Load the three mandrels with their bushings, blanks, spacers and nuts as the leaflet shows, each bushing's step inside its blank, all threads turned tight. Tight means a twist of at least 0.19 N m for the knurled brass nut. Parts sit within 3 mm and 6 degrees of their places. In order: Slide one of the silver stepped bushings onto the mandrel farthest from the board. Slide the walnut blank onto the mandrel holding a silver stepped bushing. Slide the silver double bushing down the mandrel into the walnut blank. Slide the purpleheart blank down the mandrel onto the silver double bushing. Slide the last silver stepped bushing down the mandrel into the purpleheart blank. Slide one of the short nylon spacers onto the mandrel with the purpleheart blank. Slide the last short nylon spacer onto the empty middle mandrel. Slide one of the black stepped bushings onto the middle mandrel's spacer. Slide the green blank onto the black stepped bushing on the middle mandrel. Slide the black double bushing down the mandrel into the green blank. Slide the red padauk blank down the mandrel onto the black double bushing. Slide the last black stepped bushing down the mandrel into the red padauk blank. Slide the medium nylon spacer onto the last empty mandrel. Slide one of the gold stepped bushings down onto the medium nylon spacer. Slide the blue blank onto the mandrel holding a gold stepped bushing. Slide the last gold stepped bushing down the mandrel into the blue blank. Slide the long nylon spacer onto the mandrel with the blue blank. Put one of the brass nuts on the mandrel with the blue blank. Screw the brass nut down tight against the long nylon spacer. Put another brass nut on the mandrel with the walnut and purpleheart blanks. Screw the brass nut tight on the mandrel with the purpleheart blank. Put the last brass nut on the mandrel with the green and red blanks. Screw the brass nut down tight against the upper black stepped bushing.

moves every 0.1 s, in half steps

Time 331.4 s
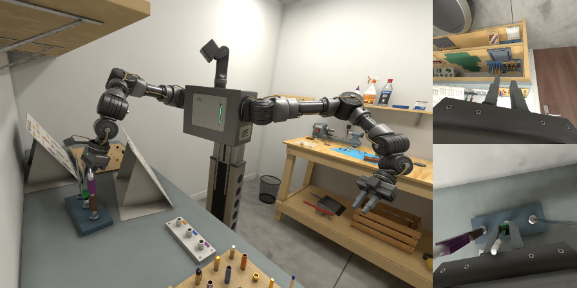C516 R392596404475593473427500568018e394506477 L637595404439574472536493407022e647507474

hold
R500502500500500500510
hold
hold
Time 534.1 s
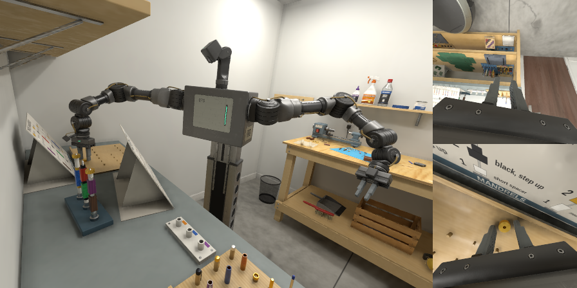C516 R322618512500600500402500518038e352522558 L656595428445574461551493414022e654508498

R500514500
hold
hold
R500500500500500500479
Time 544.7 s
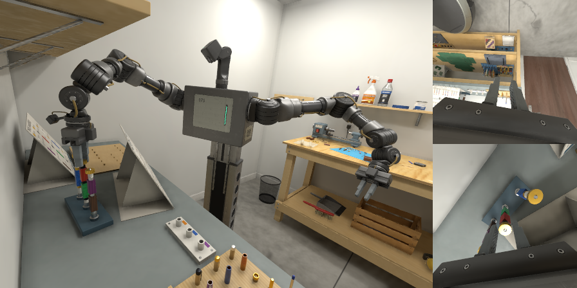C516 R393574405500600500473500596031e397490467 L656595428445574461551493414022e654508498

R500500500499376502500e502496501
R500498500499376502500e499498502
R500498500500376500500e503498499
R499498502500376500500e499502497
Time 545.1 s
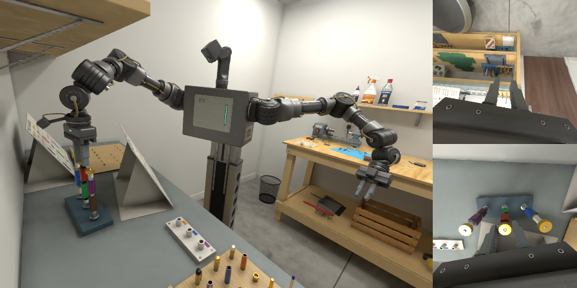C516 R393574405500600500411500545031e397489467 L656595428445574461551493414022e654508498

R500500500500376500500
R500500500500376500500e500500500
R500498500500376500500e501500498
R499500502500376500500e498502499
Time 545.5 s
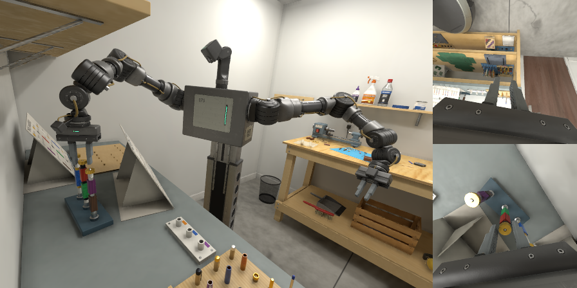C516 R393574405500600500403500474031e397489467 L656595428445574461551493414022e654508498

R497500501500376500500e498502499
R500500500500376500500e500502500
R500498500500376500500e502498501
R500498500500376500500
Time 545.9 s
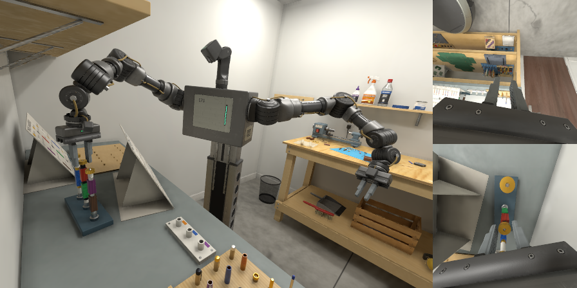C516 R393574405500600500465500406031e397489467 L656595428445574461551493414022e654508498

R500498500500392500485
R500500500500468500500
R500500500500556500500
R498500499500610500500
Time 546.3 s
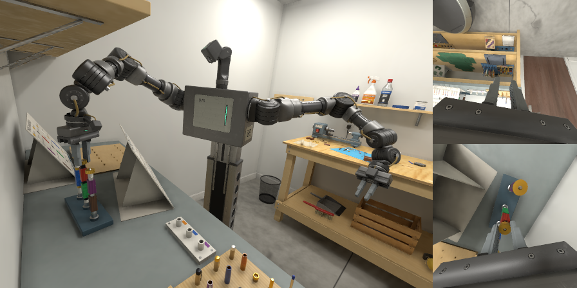C516 R393574405500600500470500405024e398488467 L656595428445574461551493414022e654508498

R498500499500622500500
R498500499500624500500
R498500499500626500500e492516499
R498502499500626500500e496508500
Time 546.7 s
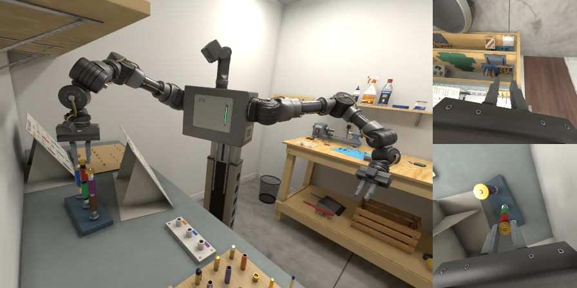C516 R393574405500600500409500458024e396492466 L656595428445574461551493414022e654508498

R500502500500624500500e500500500
R500502500500624500500e499500502
R500502500500624500500e499500502
R500502500500624500500e499500502
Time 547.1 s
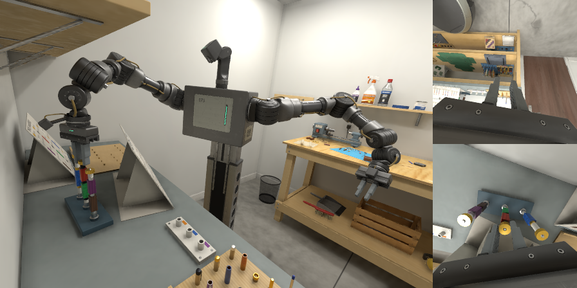C516 R393574405500600500408500539024e396492466 L656595428445574461551493414022e654508498

R500502500500622500500e499500502
R500502500500624500500e497502501
R500502500500624500500e497502501
R500502500500624500500e499500502
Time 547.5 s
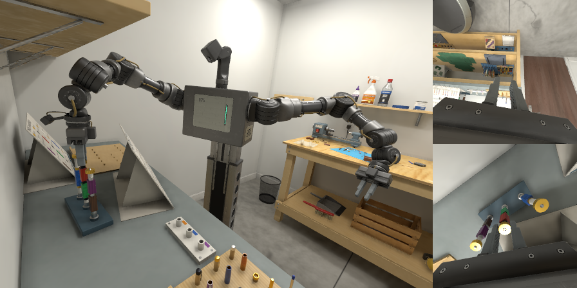C516 R393574405500600500467500594024e396492466 L656595428445574461551493414022e654507498

R500502500500624500500e499500502
R500502500500624500500e497504501
R500502500500624500500e497502501
R500502500500624500500e499500502
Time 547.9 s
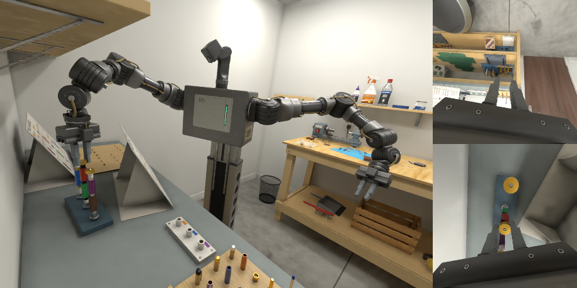C516 R393574405500600500548500588024e396493466 L656595428445574461551493414022e654508498

R500502500500626500500e499498502
R500502500500624500500e497502501
R500502500500624500500e497502501
R500502500500624500500e499500502
